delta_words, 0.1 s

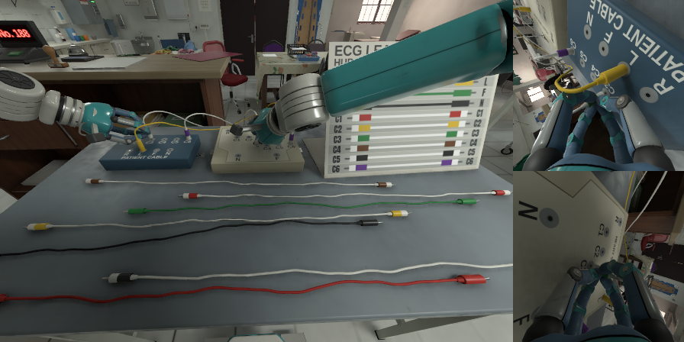R 8 237 419, -31 64 70, 50 -52 69, 1, tips 0 -2 120, 12 0 122, 0 13 122, -6 0 122. L -319 238 433, 58 64 51, 0 63 -78, 3, tips 0 5 122, 14 0 121, 0 -11 122, -4 0 121. Base. Head -2 41. Camera 1150, 0 66 75, 100 0 0

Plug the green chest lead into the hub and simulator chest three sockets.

R down 3 near 1 tipaway 0 close 1t500522482i466500470m500466470r535500465 L left 1 down 3 near 1 tipaway 0 close 3t500475479i466500471m500534469r533500466 B500500500 E500500
